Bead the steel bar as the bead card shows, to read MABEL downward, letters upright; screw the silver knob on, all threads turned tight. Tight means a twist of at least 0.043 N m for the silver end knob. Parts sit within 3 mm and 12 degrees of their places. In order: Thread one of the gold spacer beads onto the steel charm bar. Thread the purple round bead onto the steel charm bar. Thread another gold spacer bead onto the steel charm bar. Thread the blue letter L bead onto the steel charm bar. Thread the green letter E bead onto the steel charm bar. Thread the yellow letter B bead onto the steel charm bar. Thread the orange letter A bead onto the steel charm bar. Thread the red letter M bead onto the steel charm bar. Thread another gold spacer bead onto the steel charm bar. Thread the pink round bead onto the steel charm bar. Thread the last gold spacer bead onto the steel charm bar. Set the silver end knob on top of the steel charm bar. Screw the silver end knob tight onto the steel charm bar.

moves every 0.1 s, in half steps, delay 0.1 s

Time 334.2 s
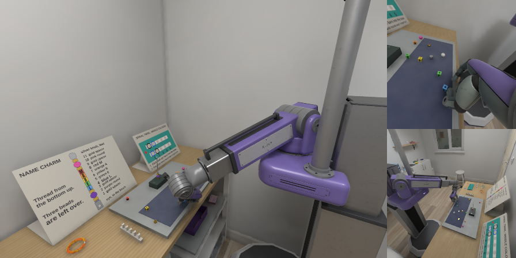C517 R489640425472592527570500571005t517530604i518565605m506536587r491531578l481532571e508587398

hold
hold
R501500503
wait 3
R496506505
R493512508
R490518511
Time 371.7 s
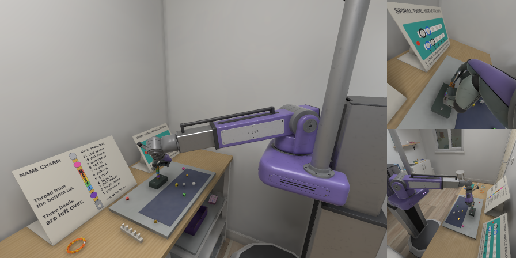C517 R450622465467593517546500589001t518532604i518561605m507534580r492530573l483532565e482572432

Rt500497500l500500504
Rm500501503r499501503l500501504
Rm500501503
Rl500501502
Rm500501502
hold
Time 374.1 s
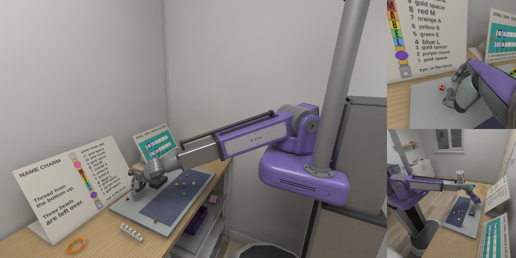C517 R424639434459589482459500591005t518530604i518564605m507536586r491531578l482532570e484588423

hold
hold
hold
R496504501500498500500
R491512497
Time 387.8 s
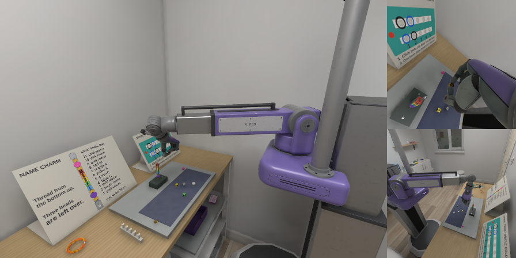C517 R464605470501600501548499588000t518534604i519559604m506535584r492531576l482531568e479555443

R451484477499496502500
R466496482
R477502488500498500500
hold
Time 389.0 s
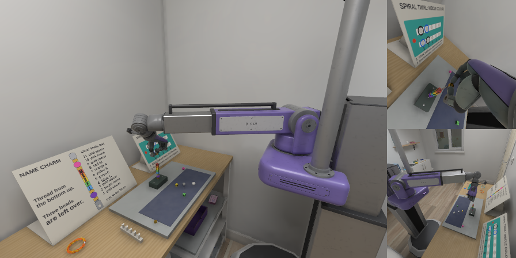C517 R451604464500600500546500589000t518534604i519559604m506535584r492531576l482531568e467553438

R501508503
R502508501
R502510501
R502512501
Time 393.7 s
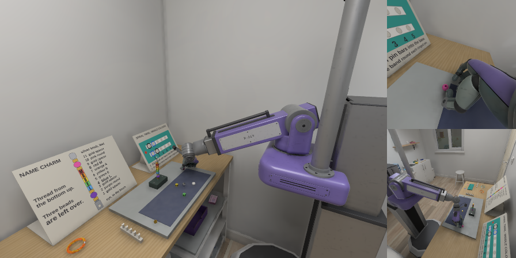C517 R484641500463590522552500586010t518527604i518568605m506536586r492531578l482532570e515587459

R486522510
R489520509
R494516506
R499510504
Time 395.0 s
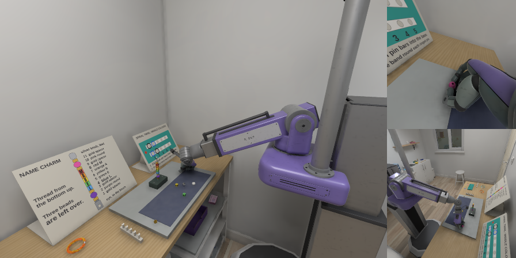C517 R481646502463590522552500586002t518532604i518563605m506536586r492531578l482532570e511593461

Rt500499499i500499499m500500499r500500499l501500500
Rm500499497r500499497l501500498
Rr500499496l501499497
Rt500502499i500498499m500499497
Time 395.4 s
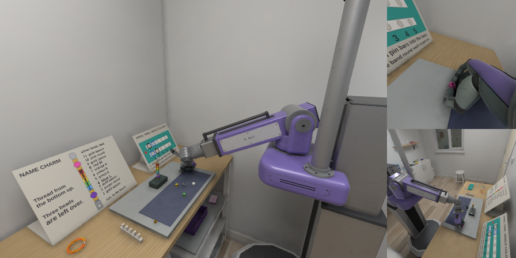C517 R481646502463590522552500586003t517531604i519561604m506536585r492531577l482532569e511593461

Rm500499498r500500497l501500498
Rm500499498
Rt500501500r500500498
hold
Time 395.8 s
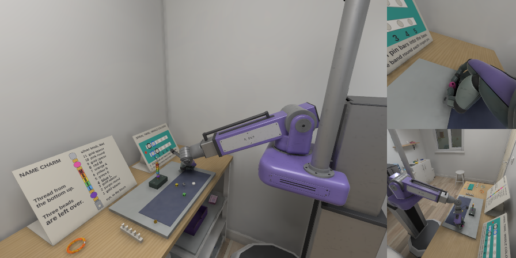C517 R481646502463590522552500586001t518532603i518561604m507535582r492530574l483532566e511593461

R500494500
R497484497
R494470487500498500500
R488458475
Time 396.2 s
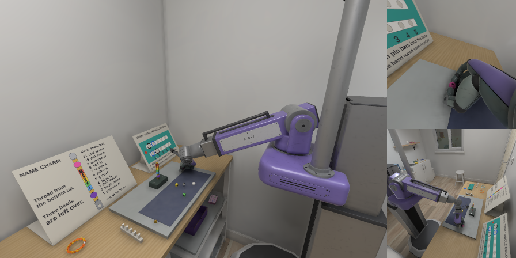C517 R481645502463590522552500586001t518532604i518561604m507534582r492530574l483532566e511592460

R480446459500496500500
R473438444500496500500
R468432434500494500500
R462428426
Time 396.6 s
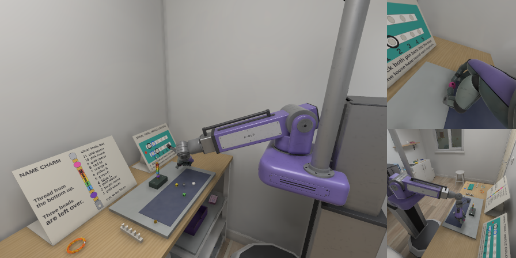C517 R477634493463590521550500587001t518532604i518561604m507534582r492530574l483532566e509584455

R458426424500496500500
R454424425499496502500
R452424431499496502500
R450426436
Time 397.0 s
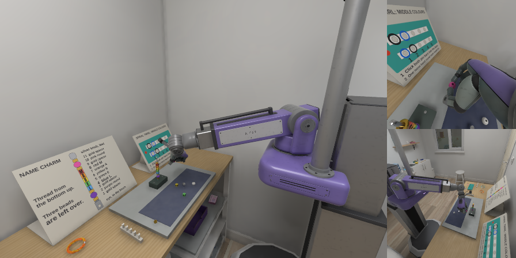C517 R469620478462590521547500588001t518532604i518561604m507534582r492530574l483532566e503573443

R451434445500498500500
R452440454
R457450464500498500500
R463462472
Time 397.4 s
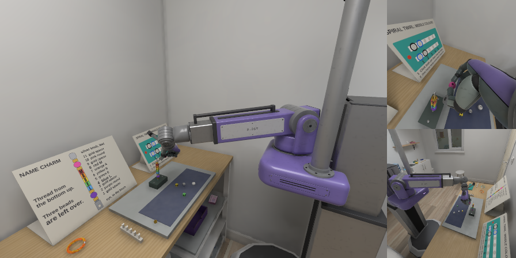C517 R460609469462590520546499589001t518532604i518561604m507534582r492530574l483532566e494563434

R470476477
R478486484
R487494489
hold
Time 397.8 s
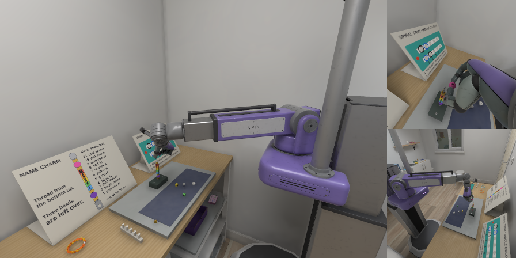C517 R453604464462590520546499589001t518532604i518561604m507534582r492530574l483532566e488558430

hold
hold
R496500505497498501500
R490504509497498503500
R487504513495500502500
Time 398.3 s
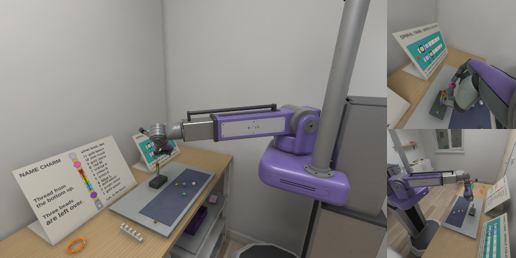C517 R453604463462590520546500589001t518532604i518561604m507534582r492530574l483532566e487558430

R488506511495500502500
R494506506
R499506504499500502500
R501506503
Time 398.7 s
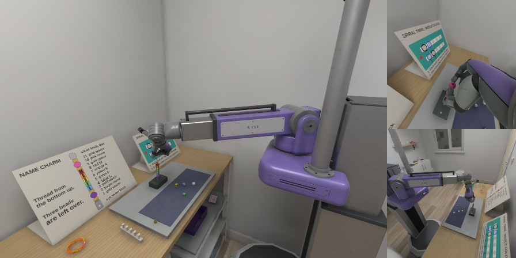C517 R450605465461590517545503589001t518532604i518561604m507534582r492530574l483532566e485559432

R502506501
R502508501
R502512501
R502520501
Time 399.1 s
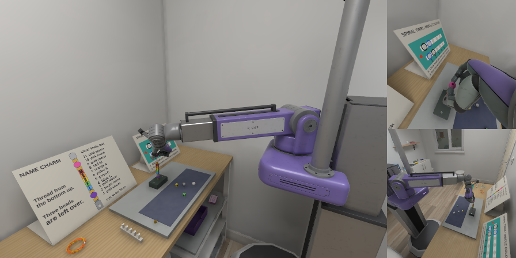C517 R450607465460590517546503589001t518532604i518561604m507534582r492530574l483532566e485560432

R502528501
R502528501
R502524501
Ri500499500
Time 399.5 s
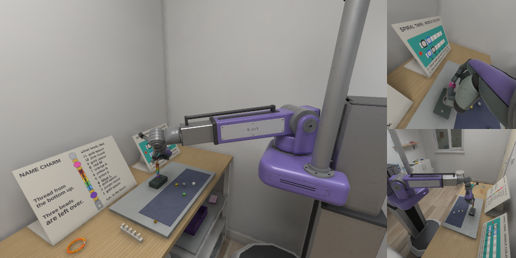C517 R450612465460590517546503589001t518532604i518561604m507534582r492530574l483532566e485564432

Rt500499500i500501500r500500499
Rr500500499
Rt500498500i500501500r499500500
Ri500501500r499500500
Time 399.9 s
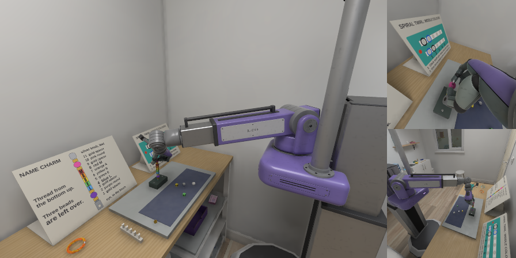C517 R450614465460590517546503589002t518531604i518562604m507534582r492530573l483532566e485566432

Rt500497500i499503500r500499500
R501500503t500494501i499508501m500501502r500500501l500500501
Rm500501503r500501502l500501502
Rt499497500r500501503
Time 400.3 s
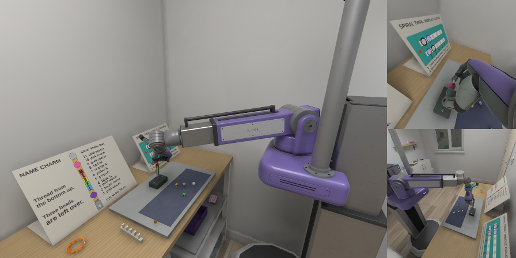C517 R450614465460590517546503589007t518528604i518565605m507534582r492530574l482532566e485566432

Rm500501503l500501502
Rt500500499l500500502
Rr500500501l500500503
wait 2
R510494495499494497500
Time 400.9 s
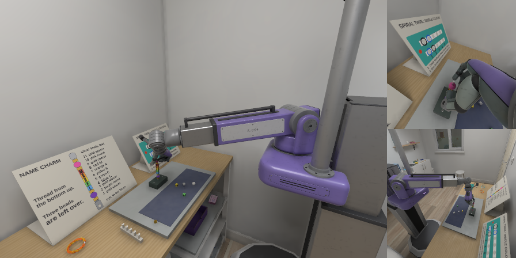C517 R450614465460590517546503589013t517525604i517570605m507536586r492531578l482532570e485566432

R518490489498486495500
R526490479496476492500
R529496470497468490500
R533506452497456484500
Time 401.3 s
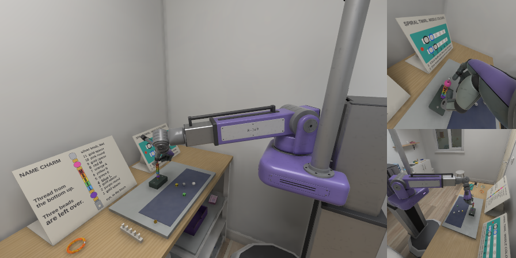C517 R453613462462592512536503593013t517525604i517570605m507536586r492531578l482532570e489564431

R535516436496448480500
R532526420499442478500
R527534410499442478500t500502501i500498500
R521540403501442479500t500505500i500495499
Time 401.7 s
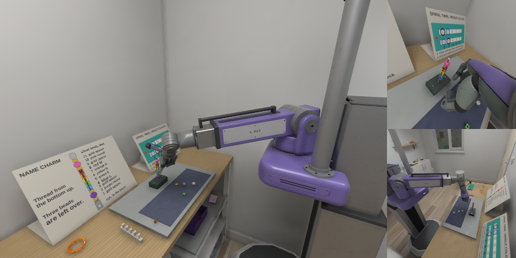C517 R459617449472596500502501600013t517525604i517570605m507536586r492531578l482532570e500565426

R514544397503440480500
R508548397507438481500t500501499i500499499
R502548395506438483500t500500499i500499500m500499498r500500497l501500498
R497548398507440486500t500500501m500500501r499500500l500500501
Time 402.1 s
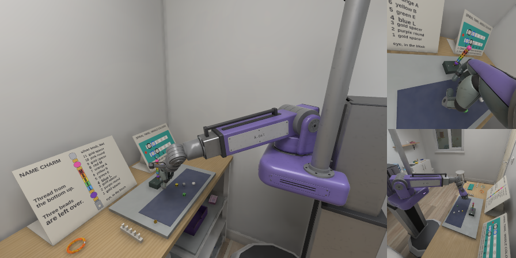C517 R462626429487599495463500593008t517529603i518567605m507536586r492531578l482532570e506570415

R494548401506440487500t500499500l500500501
R493544409506446489500t500501500i500498500m500500499r500500498l501500500
R493538421505452493500t500500499i500499500m499501501r500500499l500500501
R495532435504460495500t500502500m500500499r500500498l501500499
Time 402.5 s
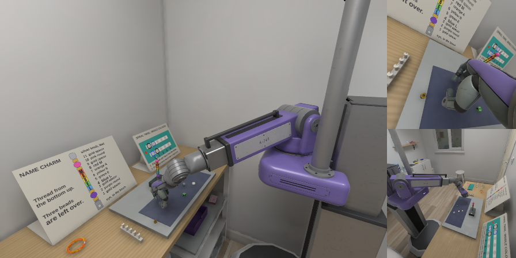C517 R462634412496600497434500575007t517528604i518566605m507536586r491531578l482532570e507578404

R497528448503468497500m500501501r500500501l500500501
R498520463503478499500
R498514474501486498500
hold
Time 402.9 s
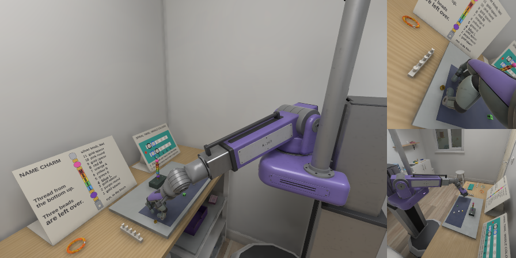C517 R461640401500600500419500559005t517530604i518565605m507536586r491531578l482532570e508582398

hold
hold
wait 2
R502506501500498500500
R500512500
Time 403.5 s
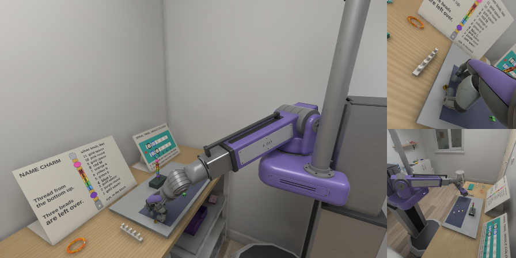C517 R461641400500600500418500557005t517530604i518565605m507536586r491531578l482532570e508583397

R500520500
R500520500
R502520501
R501516498499500502500
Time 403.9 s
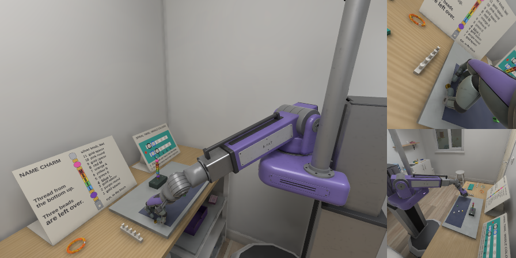C517 R460644399500600500417500556005t517530604i518565605m507536586r491531578l482532570e507586397

R500510500
R500506500
R501502503
hold
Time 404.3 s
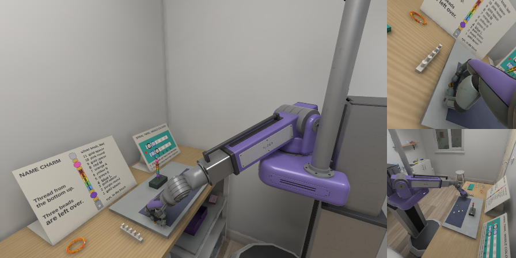C517 R460646399500600500417500556005t517530604i518565605m507536586r491531578l482532570e508588397

hold
Rt500503500i500497500
Rt500504501i500496500
hold
Rt500503500i501496499
Ri501495499
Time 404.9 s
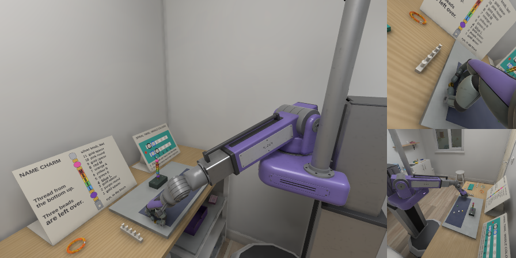C517 R460647399500600500417500556001t517534604i518562604m507536586r491531578l482532570e508588397

R502500501t500502499
Rt500498499i499500500r500500499
Rm500499499r500500498l501500499
Ri500501500m500499498r500499497
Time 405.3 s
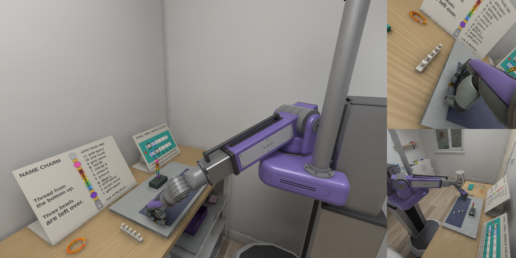C517 R460647399500600500417500556000t517534604i519559604m507537586r491531578l482532570e508588397

Rt500501500i500499500l501500498
Rm500499498
Rr500500498
hold
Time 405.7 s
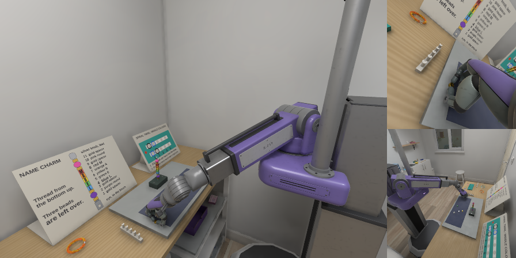C517 R460647399500600500417500556000t517534604i519559604m507536585r491531576l482532568e508588396

R501498503
R501490504500504500500
R501478509500508500500
R500462519500520500500t500501500
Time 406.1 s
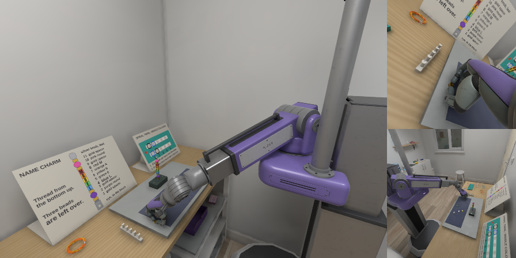C517 R460646399500600500417500556000t517534604i519559604m507535584r492531575l482532568e507588397

R496450535500530500500
R494440555500542500500i500499499
R492432571500552500500
R492426584500560500500
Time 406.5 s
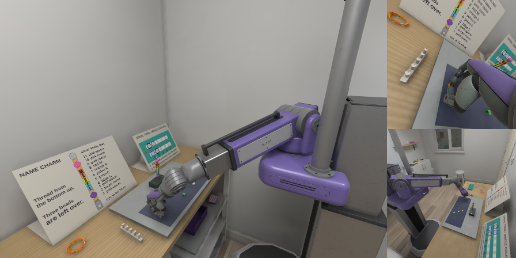C517 R460638405500600500429500570000t517535604i519559604m507535584r492531575l482532568e505581398

R489424592501562498500
R487424599503564499500i500499500
R486426601503566499500
R487428604502566501500
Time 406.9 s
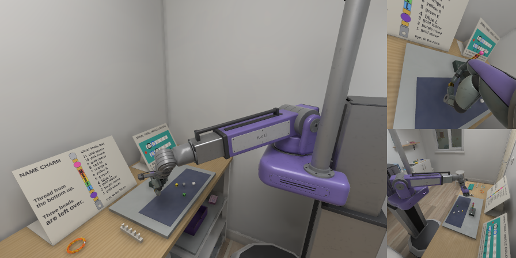C517 R458624422500600499462501592000t517535604i519559604m507535584r492531575l482532568e496569406

R486430603500564500500
R485436605503564499500
R486442601503562499500
R487452593503556499500
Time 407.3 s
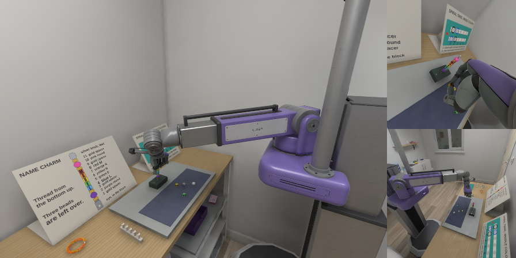C517 R455611441500600499503501600000t517535604i519559604m507535584r492531575l482532568e483559418

R488462585500550500500
R490474573500540500500
R492484559500530500500
R496490543503520499500
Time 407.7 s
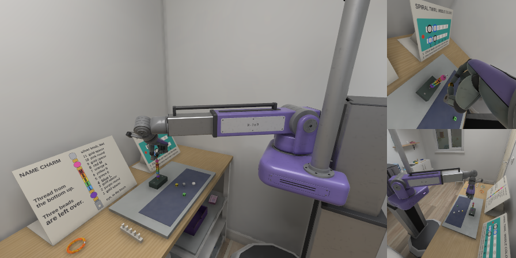C517 R453603457500600499536501593000t517535604i519559604m507535584r492531575l482532568e471552432

R496496530503512499500
R499498516
hold
hold
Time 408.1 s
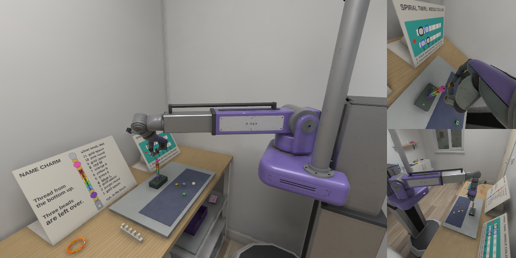C517 R451602464500600500545500589000t517535604i519559604m507535584r492531575l482532568e467552438

hold
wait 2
R504506501
R503514503
R503516503
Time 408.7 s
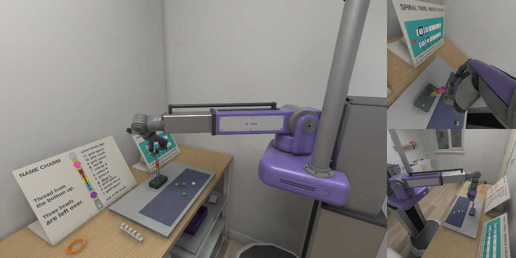C517 R452603464500600500545500589000t517535604i519559604m507535584r492531575l482532568e467552438

R501514503
R502510501
R502508501
R502508501
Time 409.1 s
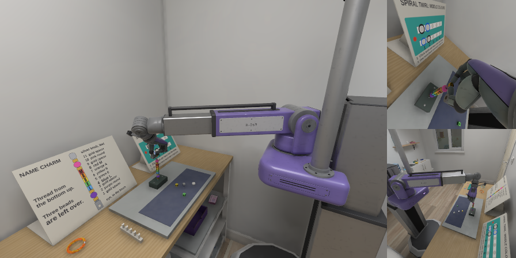C517 R451606464500600500545499589000t517535604i519559604m507535584r492531575l482532568e467555438

R502510501
R502514501
R502514501
R501510503i500499500
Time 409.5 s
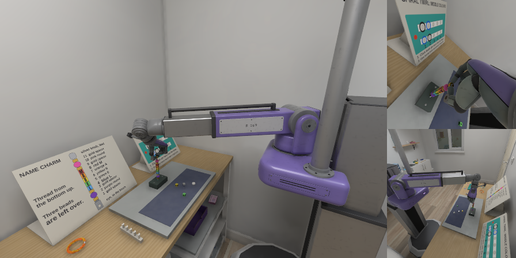C517 R451608464500600500545500589000t517535604i519559604m507535584r492531575l482532568e467557438

Rt500499500i500501500r500500499
Rr500501500
R504498501t500498500i500501500r500500501
Ri500501500r500499500
